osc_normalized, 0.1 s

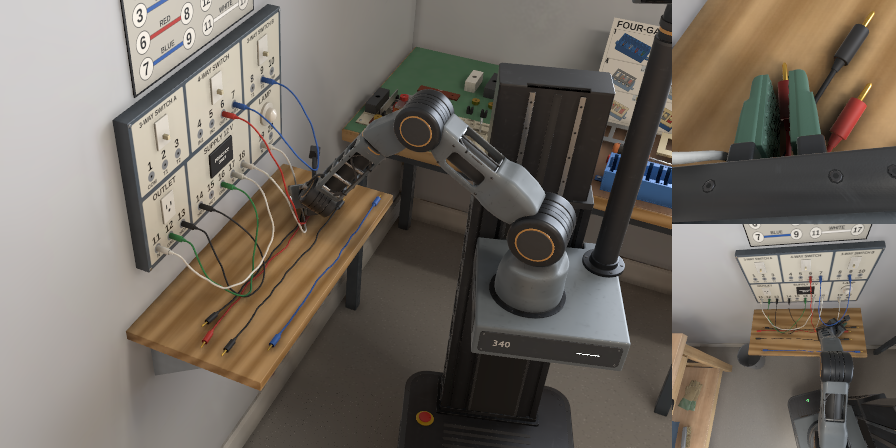R -227 -523 24, -78 -33 -54, -40 92 0, 11. Base. Camera 1388 -236 1213, -78 -10 -62, -15 99 3

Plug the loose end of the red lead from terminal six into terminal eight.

[0.000, 0.000, 0.000, 0.000, 0.000, 0.000, 1.00, 0.000, 0.000, 0.000]
